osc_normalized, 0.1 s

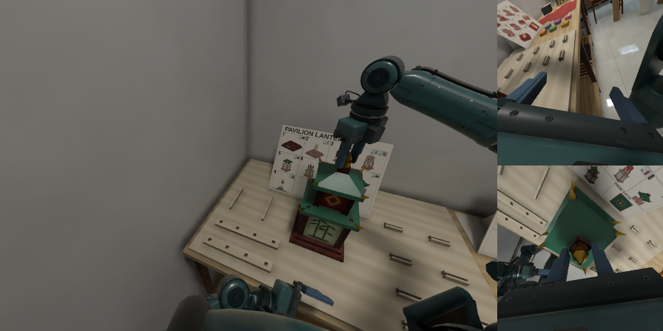R 422 -376 341, 1 0 -100, 18 -98 1, 38. L 163 -195 97, -44 -81 -39, -60 58 -55, 110. Base. Camera 113 -22 628, 76 -20 -62, -26 -97 0

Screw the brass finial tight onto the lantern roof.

[0.000, 0.000, 0.000, -0.006, 0.001, 0.326, 0.30, 0.000, 0.000, 0.000, 0.000, 0.000, 0.000, -1.00, 0.000, 0.000, 0.000]
